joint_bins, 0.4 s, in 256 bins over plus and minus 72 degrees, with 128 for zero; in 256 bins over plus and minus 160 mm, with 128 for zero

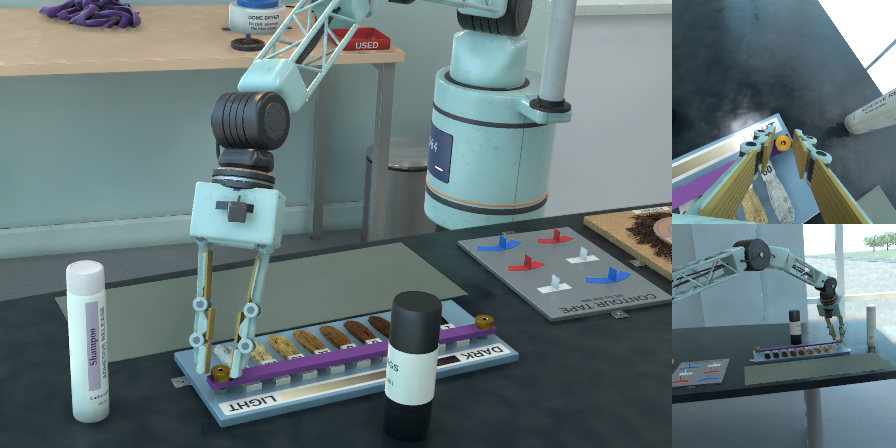R joints -45 72 44 13 39 -28, 862 898 68, 21 41 -89, 90 -44 1, 33. Torso joints 161. Camera 1170 2195 839, -31 -87 -39, -95 32 5

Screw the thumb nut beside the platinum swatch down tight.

130 131 120 138 138 102 34 128
